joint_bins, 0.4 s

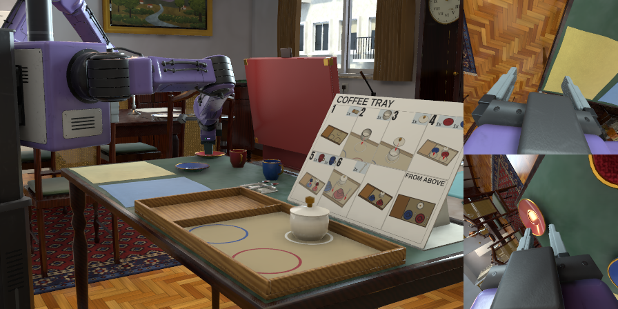R joints 92 17 68 70 -88 -32 120, 689 19 54, 53 46 -71, -55 -46 -70, 34. L joints 158 -10 -11 113 34 -56 -20, 461 280 154, 0 0 -100, -26 -97 0, 94. Torso joints 695. Base. Camera -695 -1225 342, 76 63 -17, 64 -77 0

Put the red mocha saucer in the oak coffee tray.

127 126 126 126 126 131 129 92 128 128 128 128 128 128 128 255 128 128 128 128
